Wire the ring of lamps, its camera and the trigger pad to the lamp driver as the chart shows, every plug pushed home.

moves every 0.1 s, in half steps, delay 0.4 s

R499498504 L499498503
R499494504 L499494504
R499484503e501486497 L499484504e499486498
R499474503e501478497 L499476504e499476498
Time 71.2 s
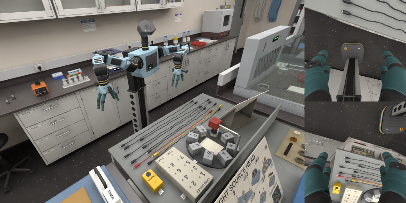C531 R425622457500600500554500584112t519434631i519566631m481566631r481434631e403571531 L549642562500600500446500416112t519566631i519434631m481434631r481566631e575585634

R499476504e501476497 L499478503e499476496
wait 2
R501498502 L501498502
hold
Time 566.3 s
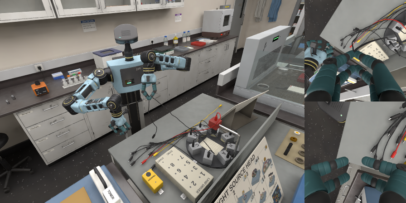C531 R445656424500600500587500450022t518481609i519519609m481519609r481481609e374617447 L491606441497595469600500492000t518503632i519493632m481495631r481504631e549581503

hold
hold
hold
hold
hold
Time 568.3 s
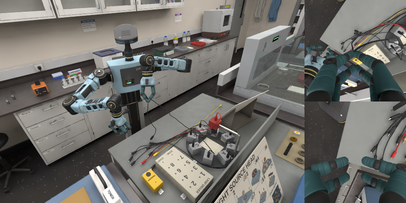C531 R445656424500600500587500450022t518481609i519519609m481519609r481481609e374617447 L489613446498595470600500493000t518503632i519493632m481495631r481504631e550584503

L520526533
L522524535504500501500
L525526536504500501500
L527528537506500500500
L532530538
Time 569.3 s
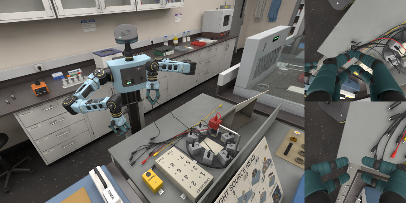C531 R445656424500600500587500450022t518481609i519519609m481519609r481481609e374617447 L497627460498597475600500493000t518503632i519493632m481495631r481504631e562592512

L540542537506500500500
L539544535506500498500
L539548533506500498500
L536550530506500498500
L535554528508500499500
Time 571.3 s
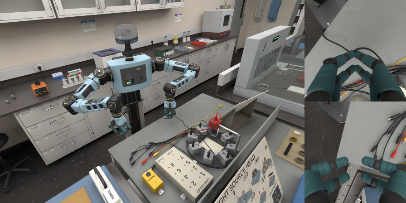C531 R445656424500600500587500450022t518481609i519519609m481519609r481481609e374617447 L525673481500600492600499492000t518503632i519493632m481495631r481504631e575610542

L500532500
L500528500
L500520500
hold
hold
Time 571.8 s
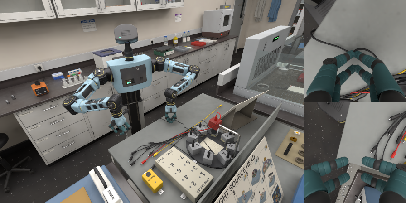C531 R445656424500600500587500450022t518481609i519519609m481519609r481481609e374617447 L526682480500600493600500492000t518503632i519493632m481495631r481504631e575613542

hold
hold
hold
hold
hold
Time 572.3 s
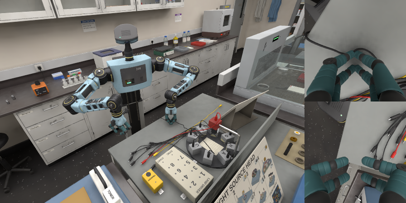C531 R445656424500600500587500450022t518481609i519519609m481519609r481481609e374617447 L526685480500600493600499492000t518503632i519493632m481495631r481504631e574614541

hold
L499482498
L498460494498498501500
L499444490
L499440490496500499500
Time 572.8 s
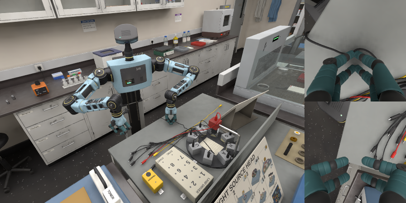C531 R445656424500600500587500450022t518481609i519519609m481519609r481481609e374617447 L526685480500600493600499492000t518503632i519493632m481495631r481504631e574614541

L499440490
L498440488496500501500
L499442484496500501500
L498442482496500501500
L496444482496500499500
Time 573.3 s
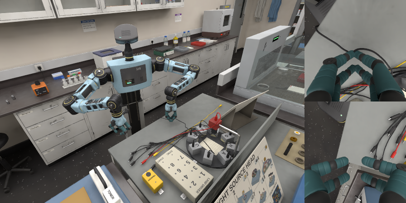C531 R445656424500600500587500450022t518481609i519519609m481519609r481481609e374617447 L526675478500600491600499493000t518503632i519493632m481495631r481504631e575611541

L496442482496500499500
L495444480494500500500e499474485
L495442480
L495444480494500502500
L497444480
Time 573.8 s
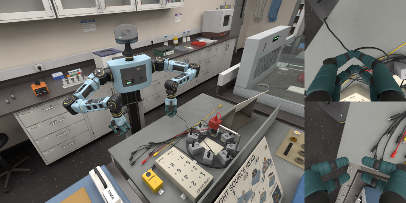C531 R445656424500600500587500450022t518481609i519519609m481519609r481481609e374617447 L526662474500599488600500493000t518503632i519493632m481495631r481504631e575607539

L497444480494500500500
L495444480
L494448481494500500500
L493450479
L493454479494500500500
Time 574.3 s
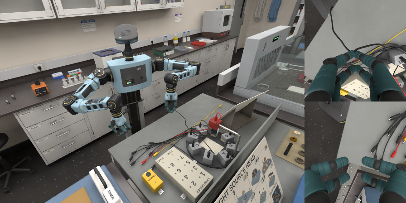C531 R445656424500600500587500450022t518481609i519519609m481519609r481481609e374617447 L525649469499599484600500493000t518503632i519493632m481495631r481504631e575602536

L491456480
L490460482494500500500
L490462482
L490462482494500502500
L489462480
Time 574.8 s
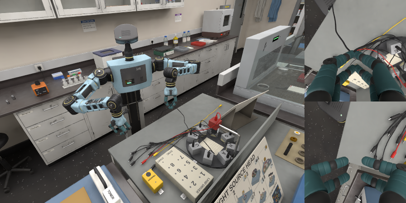C531 R445656424500600500587500450022t518481609i519519609m481519609r481481609e374617447 L524638464499598480600499493000t518503632i519493632m481495631r481504631e574598532

L489462480494500500500
L489462480494500500500
L490464482
L488464483496500499500
L487462481494500500500
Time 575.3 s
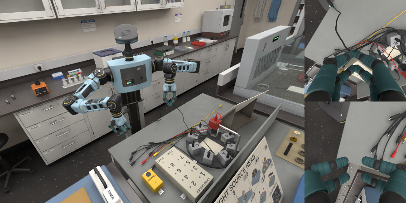C531 R445656424500600500587500450022t518481609i519519609m481519609r481481609e374617447 L521628458498597476600500493000t518503632i519493632m481495631r481504631e571594527

L487464481
L485464482496500501500
L481466481496500501500e482478477
L475468481
L470470481496500499500
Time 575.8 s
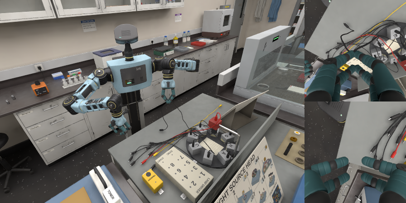C531 R445656424500600500587500450022t518481609i519519609m481519609r481481609e374617447 L519621454499596473600500493000t518503631i519493632m481495631r481504631e569592523

L468472479
L467472477
L467474477498500501500
L466474480496500501500
L466474482
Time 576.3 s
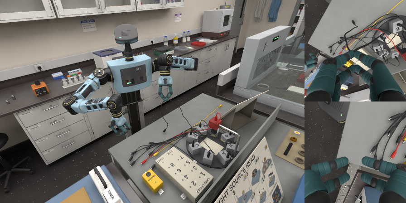C531 R445656424500600500587500450022t518481609i519519609m481519609r481481609e374617447 L514613449498596471600500493000t518503631i519493632m481495631r481504631e565587517

L469476483
L470482485
L471488489
L472494493
L475498494498500501500
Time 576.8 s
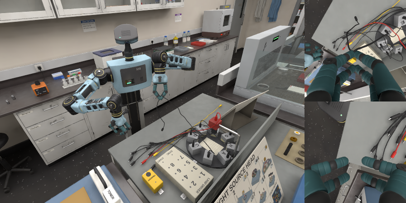C531 R445656424500600500587500450022t518481609i519519609m481519609r481481609e374617447 L506608443498595470600500493000t518503631i519493632m481495631r481504631e559584511

L475500496
L475500496
L475500496
L475502496
hold
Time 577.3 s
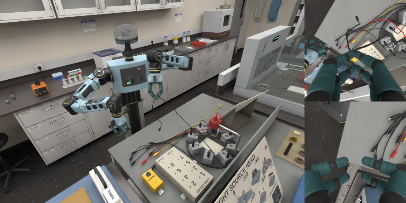C531 R445656424500600500587500450022t518481609i519519609m481519609r481481609e374617447 L500606440498595470600500493000t518503631i519493632m481495631r481504631e553582506

L492500501
hold
L501498504
hold
hold
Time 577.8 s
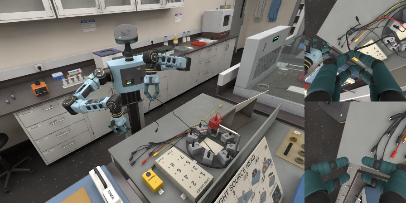C531 R445656424500600500587500450022t518481609i519519609m481519609r481481609e374617447 L495606438498595469600500493000t518503631i519493632m481495631r481504631e549581503

hold
hold
hold
hold
hold
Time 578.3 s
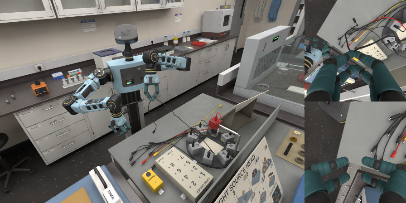C531 R445656424500600500587500450022t518481609i519519609m481519609r481481609e374617447 L495606438498595469600500493000t518503631i519493632m481495631r481504631e549581503

hold
hold
hold
hold
hold
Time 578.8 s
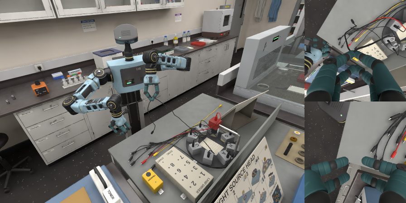C531 R445656424500600500587500450022t518481609i519519609m481519609r481481609e374617447 L495606438498595469600500493000t518503631i519493632m481495631r481504631e549581503

hold
hold
hold
hold
hold
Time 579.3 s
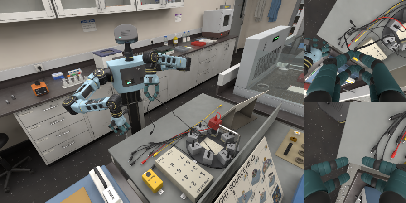C531 R445656424500600500587500450022t518481609i519519609m481519609r481481609e374617447 L495606438498595469600500493000t518503631i519493632m481495631r481504631e549581503

hold
hold
hold
hold
hold
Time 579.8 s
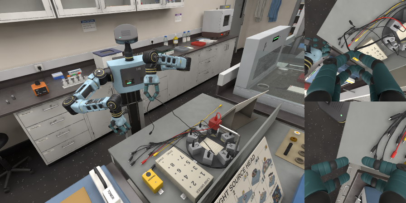C531 R445656424500600500587500450022t518481609i519519609m481519609r481481609e374617447 L495606438498595469600500493000t518503631i519493632m481495631r481504631e549581503

hold
hold
hold
hold
hold
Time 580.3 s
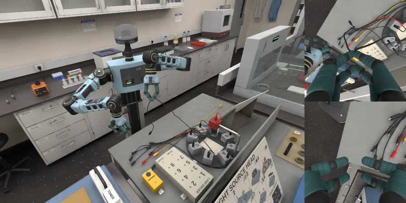C531 R445656424500600500587500450022t518481609i519519609m481519609r481481609e374617447 L495606438498595469600500493000t518503631i519493632m481495631r481504631e549581503

hold
hold
L500500506498484501500
L501502508497470499500e493488498
L501502510497460499500e491482499
L502500512497456499500e490486497
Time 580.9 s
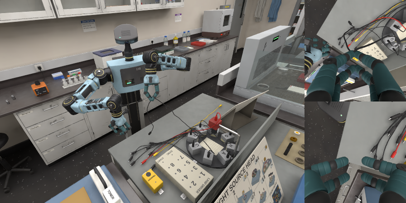C531 R445656424500600500587500450022t518481609i519519609m481519609r481481609e374617447 L495606438498595469600500493000t518503631i519493632m481495631r481504631e549581503

L502502512498456501500e490490497
L502502512498456501500
L502502512497456499500
L500502513497456499500e484482497
L500504513497458499500e485472501
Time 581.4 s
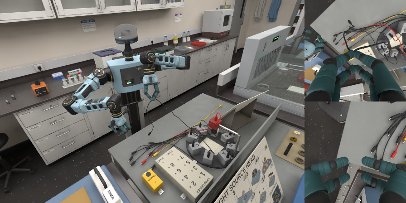C531 R445656424500600500587500450022t518481609i519519609m481519609r481481609e374617447 L495607439507595468598499518000t518503631i519493632m481495631r481504631e548579503

L501504515497458499500e485474501
L503506514497456499500e484474501
L503510514497456499500e482472502
L504510511499456498500e481476500
L504512511499456498500e481478500
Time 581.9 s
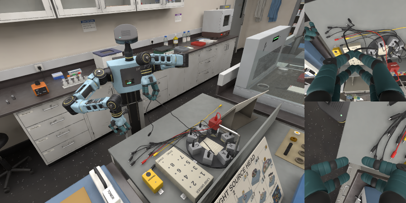C531 R445656424500600500587500450022t518481609i519519609m481519609r481481609e374617447 L495608441518594471586499551000t518503632i519493632m481495631r481504631e545575502

L503514514497458499500e478478499
L503514514497458499500e481482500
L506514517497460499500t500501499i500505498m500503499r500498499e487490498
L510514518499464498500e490488501
L518514521500470500500t500496497i500511496m500509496r500492496e499484509
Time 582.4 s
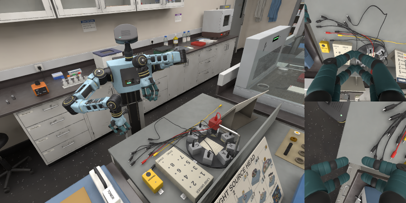C531 R445656424500600500587500450022t518481609i519519609m481519609r481481609e374617447 L496611444529593478561499579000t518502631i519493632m481495631r481504631e540568503

L523514524500476500500t501484491i500526485m500525485r500475485e511488513
L531514530501484502500t501485492i500523487m500522487r500478487e525496517
L535514535501490502500t500492496i500514493m500513493r500486493
L539516535501492504500t500497498i500505497m500505497r500495497
L540516537501494504500t500498499i500504498m500504498r500496498
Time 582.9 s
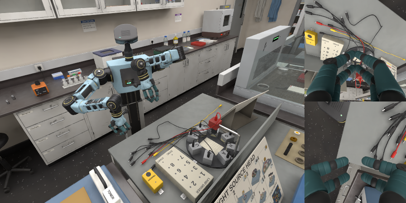C531 R445656424500600500587500450022t518481609i519519609m481519609r481481609e374617447 L498614447535593486539500592000t518505631i519494632m481494632r481506632e539565503

L542518536501494504500i500505497m500505497r500495497
L544518536503496503500m500505497r500495497
L546522537504496505500i500505497
L547524539504498507500t500498499
L550528540503498508500
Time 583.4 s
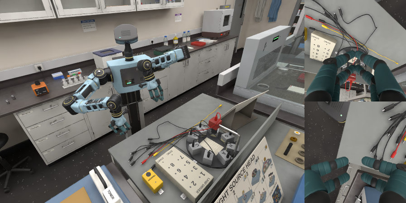C531 R445656424500600500587500450022t518481609i519519609m481519609r481481609e374617447 L506618455533594488532500595000t519506631i519493632m481494632r481506631e546565508

L550528542503498509500m500504498r500496498
L550530542503500509500e548520549
L550532540505500509500
L547534539505500509500
L546536537505500509500i500504498
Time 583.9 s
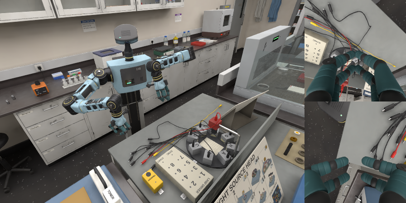C531 R445656424500600500587500450022t518481609i519519609m481519609r481481609e374617447 L517623463529595490530500595000t519506631i519493631m481494631r481506631e558569516

L546540535503502509500
L544542536503502509500
L543544534503502509500
L541544535505502509500t500498499m500504498
L541546533505504509500
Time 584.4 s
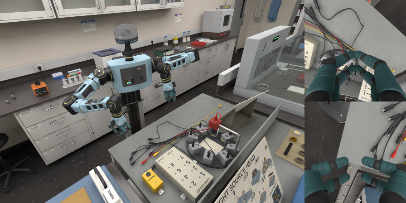C531 R445656424500600500587500450022t518481609i519519609m481519609r481481609e374617447 L527631472522597493530500595000t519506631i519493631m481494631r481506631e568575529

L538546531503504509500
L535548528503504508500
L532550527503502508500t500499499
L532552525504502505500r500497498
L529552524504502505500
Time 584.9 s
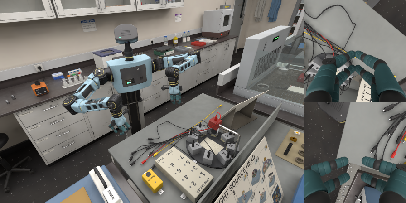C531 R445656424500600500587500450022t518481609i519519609m481519609r481481609e374617447 L537642479514599495533500595000t519506631i519493631m481494631r481506631e575583541

L529552522502504506500t500498499m500503498
L527552523502504506500
L524552521502502506500
L522548520501502504500
L513532514
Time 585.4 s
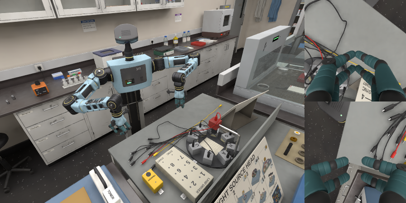C531 R445656424500600500587500450022t518481609i519519609m481519609r481481609e374617447 L544654485508600498535499594000t519506630i519493631m481494630r481507630e578590551

hold
L501502502
L498498501500500500500
hold
L501502502
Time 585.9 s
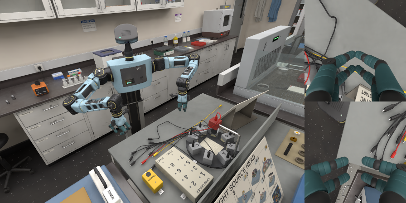C531 R445656424500600500587500450022t518481609i519519609m481519609r481481609e374617447 L549664489504600499537500593000t519506630i519493631m481493630r481507630e578595557

L506516506500502500500
L512534511
L513544514501504502500
L513548514
L513546514500504500500
L513542513
L510538511
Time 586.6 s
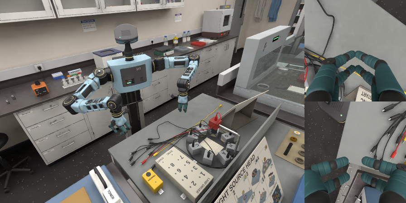C531 R445656424500600500587500450022t518481609i519519609m481519609r481481609e374617447 L550667489504600499537500593000t519506630i519493631m481493630r481507630e578596558

L510534509498502501500
L507532508
L507528508500502500500
L507528508499502498500
L504524507
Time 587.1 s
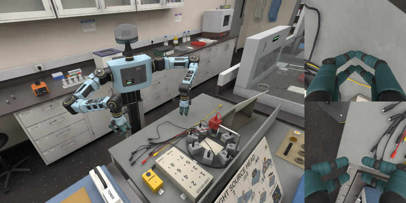C531 R445656424500600500587500450022t518481609i519519609m481519609r481481609e374617447 L553677492504600499539499592000t519506630i519493631m481493630r481507630e578598560

L502516506
L501506504500502500500t500499499i500503498
hold
hold
hold
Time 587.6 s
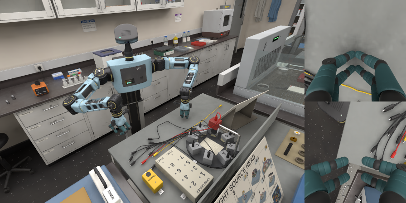C531 R445656424500600500587500450022t518481609i519519609m481519609r481481609e374617447 L555685493504600499541500591000t519506630i519493631m481493630r481507630e578600560

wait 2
Lt500506501i500495501m500495501r500505501
L498498501t500503500i500499499m500499499r500501499
Lt500497498i500507496m500506496r500494496
Lt500484492i500523486m500523486r500478486
L498500501t500477485i500533475m500532475r500468475
Lt500481487i500528479m500528478r500472478
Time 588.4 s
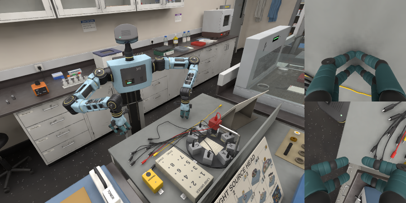C531 R445656424500600500587500450022t518481609i519519609m481519609r481481609e374617447 L555685493504600499542500591000t519508630i519493630m481493630r481507630e578601560

Lt500488493i500519487m500520487r500480487
Lt500494497i500511494m500511494r500489494
Lt500501500i500501499m500501499r500499499
Lt500504502i500495502m500495502r500505502
Lm500496501r500504501
hold
Lt500492496i500511494m500512494r500488494
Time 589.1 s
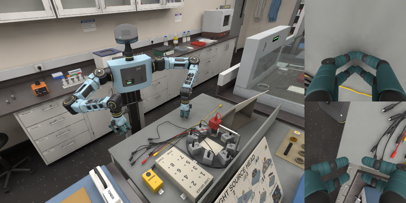C531 R445656424500600500587500450022t518481609i519519609m481519609r481481609e374617447 L555685493504600499542500591000t519507628i519496627m481495628r481506628e578601560

Lt500481489i500526483m500527483r500473483
Lt500477485i500531475m500532475r500468475
Lt500484491i500523484m500524483r500476483
Lt500491495i500515491m500516490r500485490
Lt500497499i500506497m500507497r500494497
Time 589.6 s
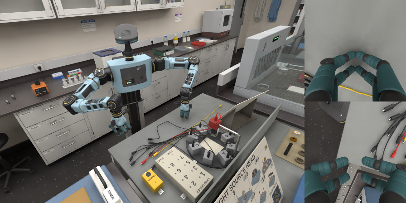C531 R445656424500600500587500450022t518481609i519519609m481519609r481481609e374617447 L555685493504600499542500591000t519507628i519495627m481494628r481506627e578601560

Lt500504502i500496502m500497502r500503502
Lt500505502i500494502m500495502r500505502
hold
Lt500493497i500510495m500511494r500489494
Lt500481490i500526484m500526483r500474483
Lt500476486i500532476m500532476r500468476
Lt500482489i500525482m500525481r500474481
Lt500489494i500516490m500517489r500483489
Lt500495497i500508495m500509495r500491495
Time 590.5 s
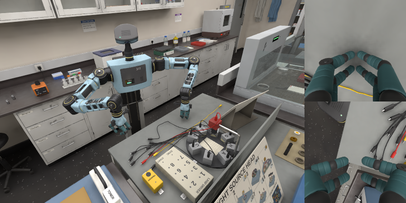C531 R445656424500600500587500450022t518481609i519519609m481519609r481481609e374617447 L555685493504600499542500591000t519508628i519496627m481494627r481506627e578601560

Lt500502500i500498500m500499500r500501500
Lt500505502i500493502m500494502r500506502
Lr500505502
Lt500500501i500498501m500498501r500502501
Lt500488495i500516492m500516492r500484492
Lt500478488i500530481m500530480r500470480
Lt500479486i500530478m500530477r500470477
Lt500486492i500520487m500521486r500479486
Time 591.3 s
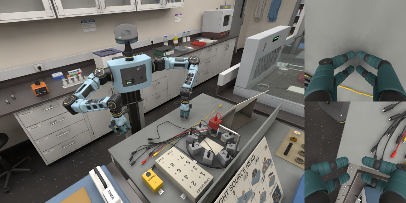C531 R445656424500600500587500450022t518481609i519519609m481519609r481481609e374617447 L555685493504600499542500591004t519512630i519491628m481490629r481510628e578601560

Lt500492496i500511493m500512493r500488493
Lt500499500i500502499m500503499r500497499
Lt500505503i500494503m500495503r500506503
Lt500505502m500495502
Lt500503501
Lt500490495i500514493m500514492r500486492
Lt500479488i500528481m500529481r500471481
Lt500477486i500531476m500531476r500468476
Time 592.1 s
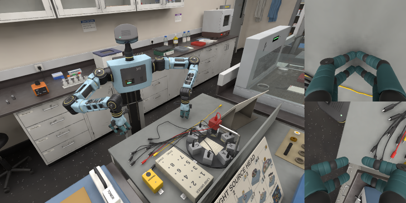C531 R445656424500600500587500450022t518481609i519519609m481519609r481481609e374617447 L555685493504600499542500591000t519510630i519494628m481492628r481508628e578601560

Lt500485491i500522485m500522485r500477485
Lt500491496i500513492m500514492r500486492
Lt500497499i500504497m500505497r500495497
Lt500504502i500495502m500495502r500505502
Lt500505502i500494502m500494502r500505502
hold
Lt500492496i500512494m500512494r500488494
Lt500480489i500527483m500528482r500473482
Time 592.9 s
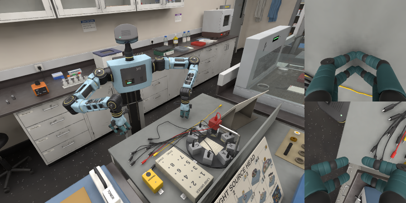C531 R445656424500600500587500450022t518481609i519519609m481519609r481481609e374617447 L555685493504600499542500591000t519507628i519495627m481494627r481506627e578601560

Lt500476485i500532476m500532476r500468476
Lt500484492i500522486m500523485r500477485
Lt500491496i500513493m500514492r500485492
Lt500497499i500504498m500505498r500494498
Lt500504502i500495502m500496502r500504502
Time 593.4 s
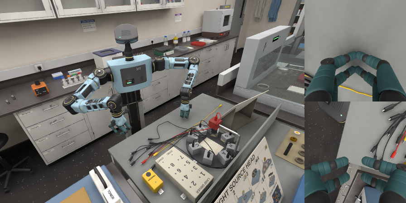C531 R445656424500600500587500450022t518481609i519519609m481519609r481481609e374617447 L555685493504600499542500591000t519507628i519497626m481495627r481505627e578601560

Lt500504502i500494503m500495503r500505502
Li500495502m500496502
Lt500491496i500511494m500512494r500488494
Lt500480489i500527482m500528482r500472482
Lt500477485i500532476m500532475r500468476
Lt500485491i500522485m500523484r500477484
Lt500491495i500513492m500514491r500486491
Lt500498499i500504498m500505497r500495497
